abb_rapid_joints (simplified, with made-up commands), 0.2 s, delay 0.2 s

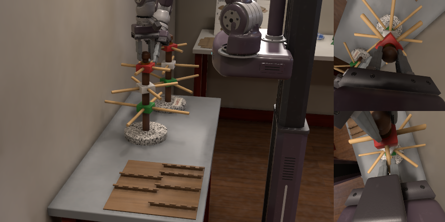R joints 8 25 31 110 71 37 -156, 398 -105 298, 8 57 -82, 99 -14 0, 11. L joints -32 24 28 89 0 39 -27, 411 -27 333, 0 0 -100, 86 51 0, 36. Torso joints 872. Base. Camera 70 1538 763, 15 -91 -38, -99 -17 1
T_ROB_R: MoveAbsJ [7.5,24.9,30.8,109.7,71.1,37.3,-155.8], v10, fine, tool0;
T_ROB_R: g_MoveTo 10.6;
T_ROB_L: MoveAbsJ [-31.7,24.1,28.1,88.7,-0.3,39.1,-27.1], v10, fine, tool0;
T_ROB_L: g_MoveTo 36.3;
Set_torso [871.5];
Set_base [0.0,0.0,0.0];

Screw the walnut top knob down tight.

T_ROB_R: MoveAbsJ [7.3,25.0,30.7,109.7,70.7,37.0,-155.5], v10, fine, tool0;
T_ROB_R: g_MoveTo 0.0;
T_ROB_L: MoveAbsJ [-31.7,23.6,28.3,89.3,-0.1,38.7,-82.6], v20, fine, tool0;
T_ROB_L: g_MoveTo 28.5;
Set_base [-0.1,0.2,0.0];
